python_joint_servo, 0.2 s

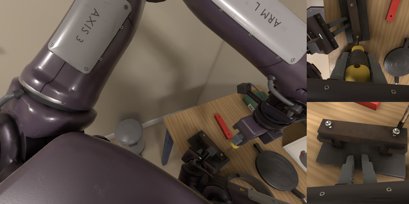R joints 57 25 -117 115 11 -91 -73, 386 -15 884, 73 -6 -68, -8 -100 -1, 13. L joints 128 -3 -117 98 -55 34 69, 408 -72 1088, 0 0 -100, 83 -56 0, 33. Torso joints 805. Base. Camera 112 43 1508, 48 36 -80, 60 -80 0
right.servo_j([1.001, 0.432, -2.036, 2.005, 0.184, -1.592, -1.273])
right.gripper.move(0.013)
left.servo_j([2.238, -0.057, -2.050, 1.709, -0.959, 0.588, 1.197])
left.gripper.move(0.033)
torso.move(0.805)
base.move(0.000, 0.000, 0.000)

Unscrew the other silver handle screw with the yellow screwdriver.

right.servo_j([0.980, 0.442, -2.023, 1.991, 0.181, -1.571, -1.286])
left.servo_j([2.243, -0.073, -2.075, 1.704, -0.927, 0.593, 1.177])
left.gripper.move(0.000)
torso.move(0.804)
